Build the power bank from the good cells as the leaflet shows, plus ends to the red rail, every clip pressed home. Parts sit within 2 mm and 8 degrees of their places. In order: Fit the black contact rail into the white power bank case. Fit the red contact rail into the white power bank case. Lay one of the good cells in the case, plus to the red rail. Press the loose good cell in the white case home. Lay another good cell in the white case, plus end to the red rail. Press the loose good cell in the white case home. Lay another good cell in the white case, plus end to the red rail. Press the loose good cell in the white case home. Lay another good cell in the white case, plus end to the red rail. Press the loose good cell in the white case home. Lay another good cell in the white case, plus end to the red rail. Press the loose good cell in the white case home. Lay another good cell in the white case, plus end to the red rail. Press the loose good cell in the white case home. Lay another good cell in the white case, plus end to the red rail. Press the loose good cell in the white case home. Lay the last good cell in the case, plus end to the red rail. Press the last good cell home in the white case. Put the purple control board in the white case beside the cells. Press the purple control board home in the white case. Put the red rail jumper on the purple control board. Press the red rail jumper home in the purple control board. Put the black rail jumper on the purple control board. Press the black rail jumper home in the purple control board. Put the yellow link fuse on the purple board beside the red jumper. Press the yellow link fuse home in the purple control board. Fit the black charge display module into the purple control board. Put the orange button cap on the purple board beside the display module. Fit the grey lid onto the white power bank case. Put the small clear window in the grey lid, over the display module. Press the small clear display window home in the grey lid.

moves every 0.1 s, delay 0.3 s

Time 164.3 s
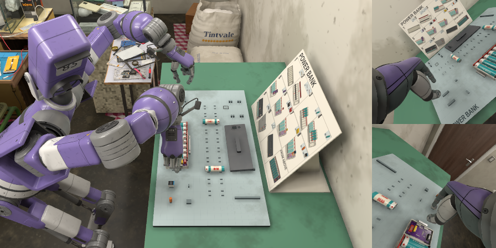C543 R492711431500600500499500400014t515526625i515566625m506543574r490540566e459647393 L497700528500600499402500518013t515473624i515434625m506457574r490460566e422672586

R498510496
R500507500
hold
hold
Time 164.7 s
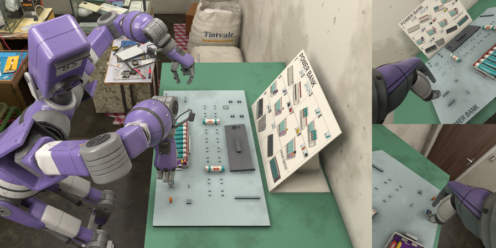C543 R487715421500600500500500400013t515526625i515566625m506543574r490540566e455648383 L497700528500600499402500518013t515473624i515434625m506457574r490460566e422671586

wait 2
R500504500
R500508500
R500509500
R500507500t500504500i500497500
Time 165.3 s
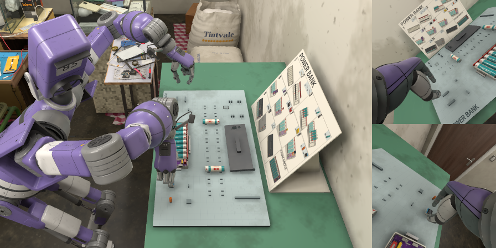C543 R488716421500600500499500400013t515526625i515566625m506543574r490540566e456649383 L497700528500600499402500518013t515473624i515434625m506457574r490460566e422671586

R500504500t500506500i500495500
R500502500t500506500i500495500
Rt500506500i500495500
Rt500506500i501495500
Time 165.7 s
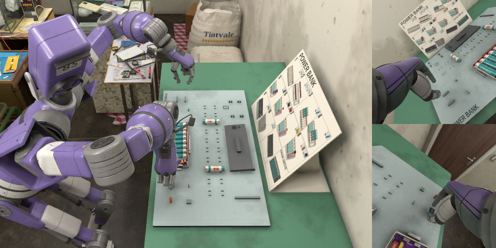C543 R488719421500600500499500400012t515527625i515566626m506543574r490540566e456651383 L497700528500600499402500518013t515473624i515434625m506457574r490460566e422671586

Rt500502499i500498499
R500501500t500506498i501494498m500500499r500500498
Rt500508497i501492497m500500497r500500497
Ri501492498r500500497
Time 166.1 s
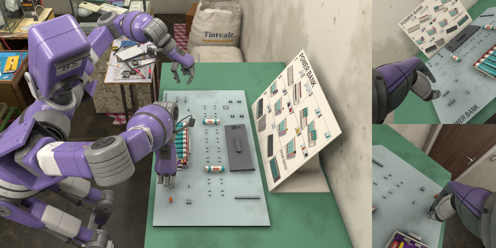C543 R488720421500600500499500400004t515533625i515561626m506543574r490540566e457651383 L497700528500600499402500518013t515473624i515434625m506457574r490460566e422671586

Rm500500497r500500497
Rt501508498m500500497r500500497
R500499500m500500497r500500497
R500493501
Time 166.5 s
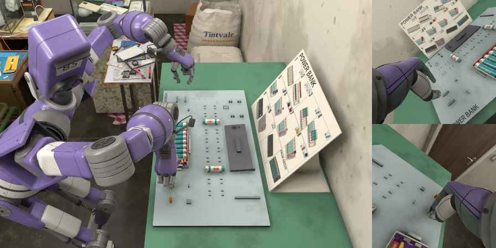C543 R488720421500600500499500400003t515534625i516560625m507543572r490540563e457651383 L497700528500600499402500518013t515473624i515434625m506457574r490460566e422671586

R501485503m500500497r500501498
R503480513
R505480525500499500500
R508488536m500501498r500501499e510491534
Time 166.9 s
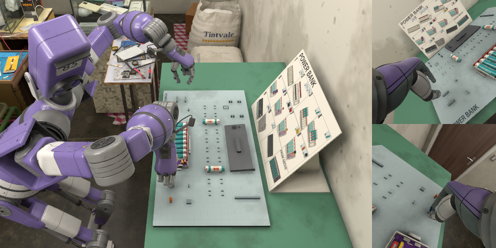C543 R488718421500600500499500400003t515534625i516560626m507544568r490540560e456650383 L497700528500600499402500518013t515473624i515434625m506457574r490460566e422671586

R509497542500499500500
R508505537
R506510526
R503512514
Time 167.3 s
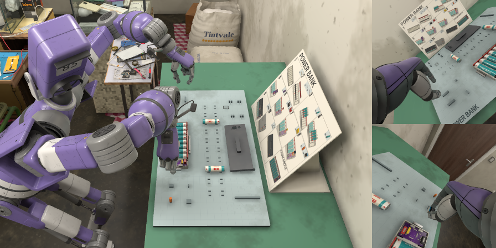C543 R490711431500600500500500400003t515534625i516560626m507544566r490542558e458647392 L497700528500600499402500518013t515473624i515434625m506457574r490460566e422672586

R501511505
R500506500
hold
hold
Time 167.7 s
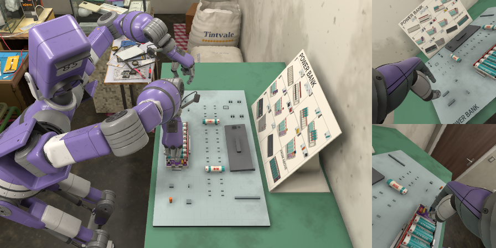C543 R492715443500600500501500400004t515534625i516560626m507545565r490542558e463649404 L497700528500600499402500518013t515473624i515434625m506457574r490460566e422672586

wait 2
R501503499500501500500
R501505499
R500505500500501500500
R500504500t501506498i501494498
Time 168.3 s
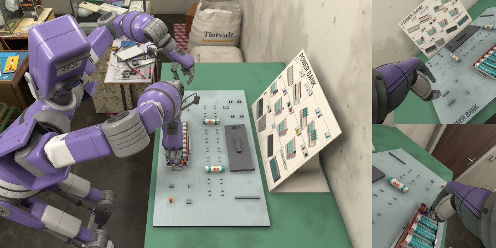C543 R492716443500600500501500400004t515534625i516560626m507545565r490542558e463649403 L497700528500600499402500518013t515473624i515434625m506457574r490460566e422672586

R500503500t500502499i500498499
R500502500t500499500i500501500
Rt500499500i500501500
Rt500498500i500502500
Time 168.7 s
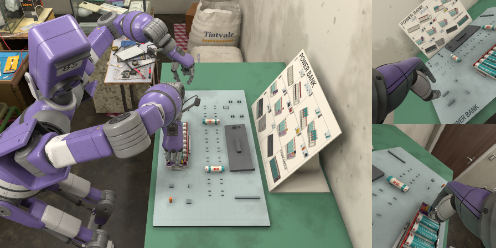C543 R492718443500600500500500400004t515534625i516560626m507545565r490542558e464651404 L497700528500600499402500518013t515473624i515434625m506457574r490460566e422672586

Rt500498500i499503500
Rt500497500i499505500
Rt500497500i499505500
Rt501496500i500502500
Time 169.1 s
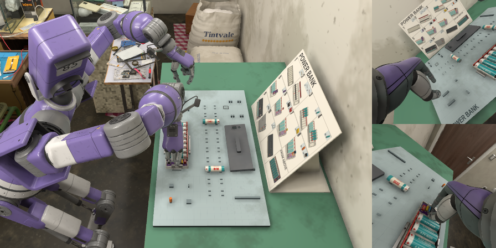C543 R492718443500600500500500400006t515532625i516561625m507545565r490542558e464651404 L497700528500600499402500518013t515473624i515434625m506457574r490460566e422672586

Rt500496500
hold
R500499500t500496501
R500492500
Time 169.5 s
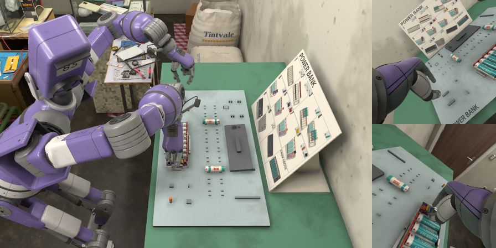C543 R492719443500600500499500400011t515530624i515566625m507545565r490542558e464651404 L497700528500600499402500518013t515473624i515434625m506457574r490460566e422672586

R500485497t500500501i500497500m499499510r500498508
R498483484t501506499i501494499m499499509
R495485469t501516496i502486496m500500504r500499504e487490473
R494490456t500501500i499500500m500500502r500500502e482492461
R493496450i499505501m500500502e481499457
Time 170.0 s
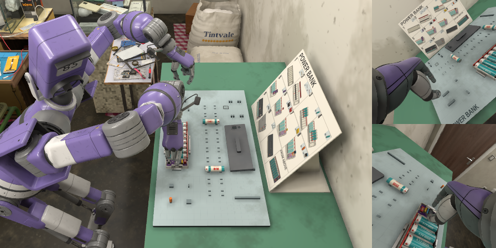C543 R492715442500600500499500400013t515527625i515565625m506544567r490541560e463649403 L497700528500600499402500518013t515473624i515434625m506457574r490460566e422672586

R493500450i499507502e480504457
R494501453499499500500e479505461
R495504460e481506468
R496506470
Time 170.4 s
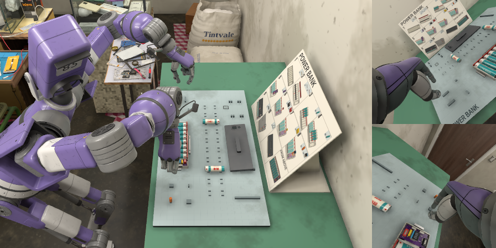C543 R490711428500600500500500400001t516535623i516559624m506543573r490540565e456647387 L497700528500600499402500518013t515473624i515434625m506457574r490460566e422672586

R498509483
R499510493
R499507499
hold
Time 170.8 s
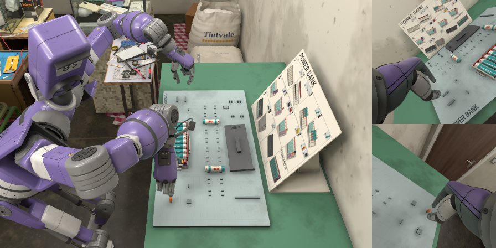C543 R488712408500600500501500400008t515530625i515563625m506544574r490540566e448649372 L497700528500600499402500518013t515473624i515434625m506457574r490460566e422672586

hold
hold
hold
R500505500
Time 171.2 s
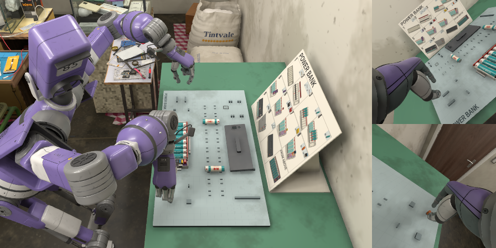C543 R488715406500600499500499400008t515530625i515563625m506544574r490540566e448651371 L497700528500600499402500518013t515473624i515434625m506457574r490460566e422672586

R500509501
R500509501501501501500
R500507500t500504500i500498500
R500504500500500500500t500507500i500496500
R500502500i500496500
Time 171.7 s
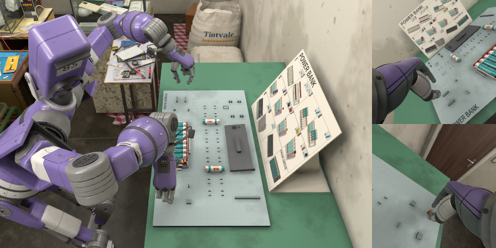C543 R488718406500600499500499400008t515530625i515563625m506544574r490540566e449652371 L497700528500600499402500518013t515473624i515434625m506457574r490460566e422672586

Rt500506500i501495500
Rt500505500i501495500
Rt500501499i500499499
Rt500504498i500497498m500500498r500500499
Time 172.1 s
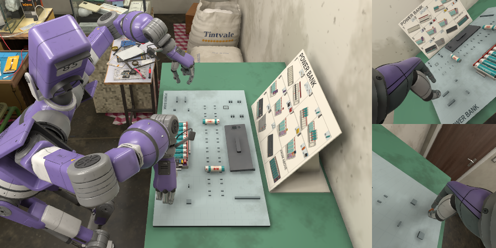C543 R488719406500600500500500400001t515536625i516560625m506544574r490540566e449653371 L497700528500600499402500518013t515473624i515434625m506457574r490460566e422672586

Rm500500497r500500497
Rt500505499i500496500m500500497
Rm500500497r500500498
hold
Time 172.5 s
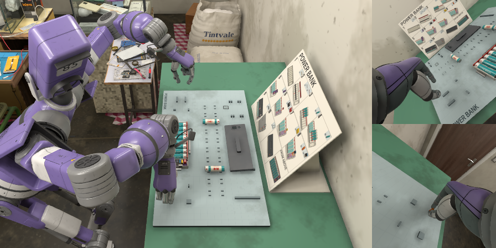C543 R488719406500600500500500400000t515537624i516558625m506544573r490540565e449653371 L497700528500600499402500518013t515473624i515434625m506457574r490460566e422672586

Ri501495498r500501499
hold
R500499500
R500492500
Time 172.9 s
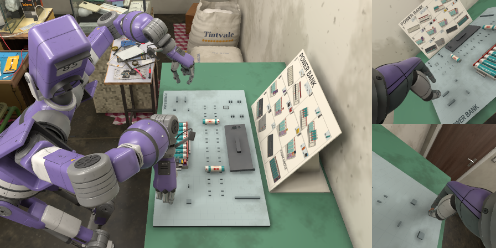C543 R488719406500600500500500400000t515538625i516558626m506544570r490540563e449653371 L497700528500600499402500518013t515473624i515434625m506457574r490460566e422672586

R500485503
R500482516
R501483531e511485525
R502489543e517486535
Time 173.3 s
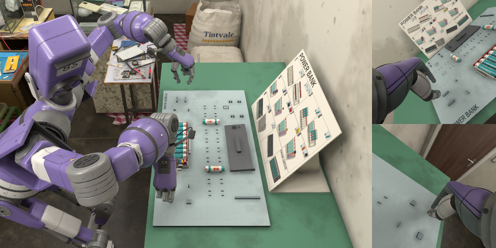C543 R488717406500600500500500400000t515538625i516558625m506544570r490541562e449652371 L497700528500600499402500518013t515473624i515434625m506457574r490460566e422672586

R502496550e520491541
R501500552
R501501548
R501504540501499501500
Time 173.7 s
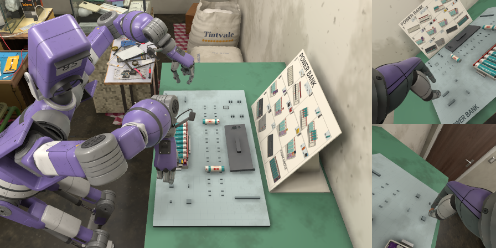C543 R488711421500600500500500400000t515538625i516558625m506544570r490541562e453647381 L497700528500600499402500518013t515473624i515434625m506457574r490460566e422671586

R500508531
R500511518
R500511506
R500507501
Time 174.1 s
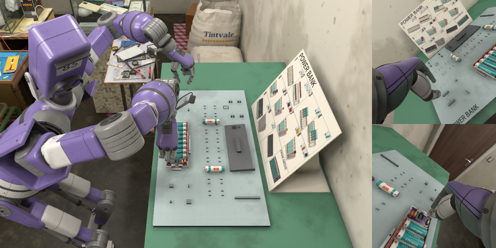C543 R488711439499600500500500400000t515538625i516558625m506544570r490541562e461647399 L497700528500600499402500518013t515473624i515434625m506457574r490460566e422672586

hold
Rt501505499m500500499r500500499
hold
hold
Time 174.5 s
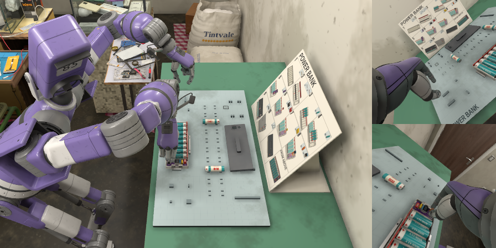C543 R488716443499600500501500400000t515538625i516558625m506544570r490541562e463649403 L497700528500600499402500518013t515473624i515434625m506457574r490460566e422672586

hold
R500504499500500499500
R500507499
R500507499
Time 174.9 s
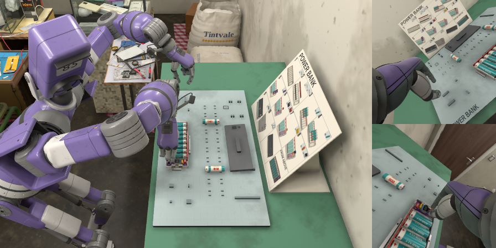C543 R488716443499600500501500400000t515538625i516558625m506544569r490541561e463649403 L497700528500600499402500518013t515473624i515434625m506457574r490460566e422672586

R500504499t501504499i500497500
R500503500t500501500i500499500
R500502500t500499500i500500499
Rt500498500i500501499
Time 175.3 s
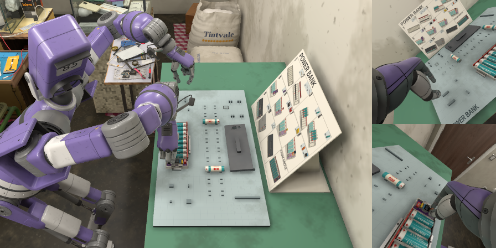C543 R488718443500600500501500400000t515538625i516558625m506544569r490541561e463650402 L497700528500600499402500518013t515473624i515434625m506457574r490460566e422672586

Rt500498500i500502500
Rt500498499i500503500
Rt500496500i499505501
Rt500497500i499506500
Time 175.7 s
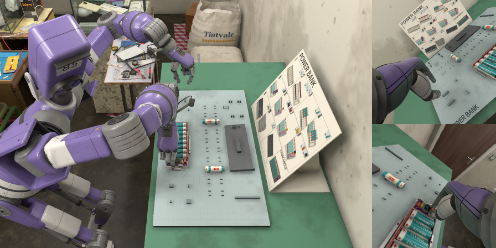C543 R488718443500600500501500400001t515536625i516559625m506544569r490541561e463650402 L497700528500600499402500518013t515473624i515434625m506457574r490460566e422672586

Rt500497500m500500501r500500501
Rt500498500i500502500
Ri500499500m500500502r500499503
R500499500i500497501m500500502
